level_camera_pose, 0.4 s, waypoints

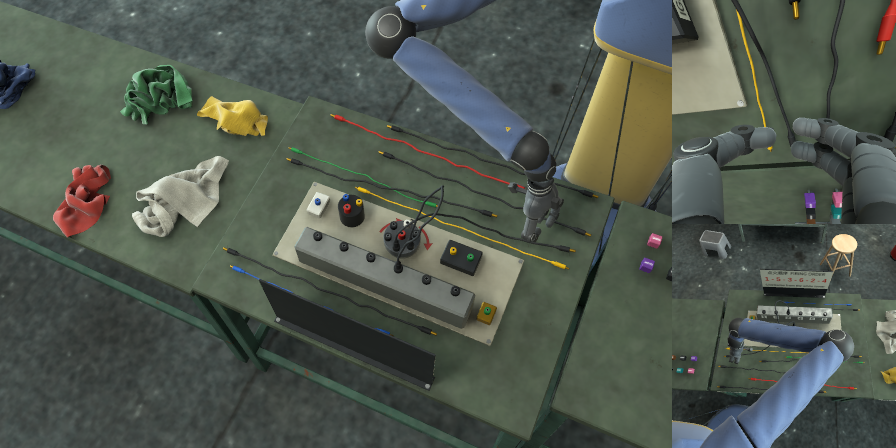R 399 1680 853, 16 98 -14, 60 2 80, 17, tips 0 -21 159, 15 19 160, -15 19 160. Base. Camera 2623, -8 88 47, 100 9 0
R600920463516598486560502580017t500500500i500500500m500500500 B500500500

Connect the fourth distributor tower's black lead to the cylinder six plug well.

R612929458509600502536495593018t500499500
